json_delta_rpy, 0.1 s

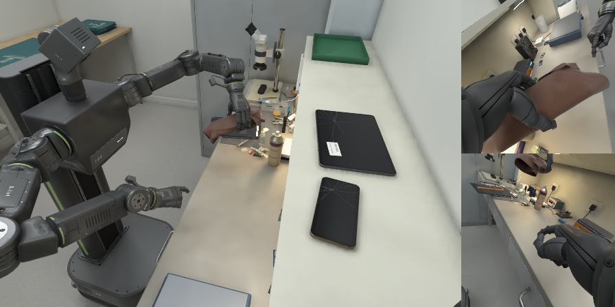R 400 -70 823, -13 38 -92, 74 66 17, 0, tips 28 65 79, 24 92 102, 5 34 53, -8 32 49, -18 31 46. L 513 220 973, -10 -9 -99, -69 72 0, 65, tips 15 2 104, 17 -79 105, 3 -72 105, -11 -72 102, -23 -85 88. Base. Camera 775 -613 1525, -25 75 -62, 95 32 1

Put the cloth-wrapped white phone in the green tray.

{"left": {"position": {"x": 0.5, "y": 21.4, "z": 3.2}, "rotation": {"roll": -0.1, "pitch": 0.1, "yaw": 4.0}, "grip": 0.61}}
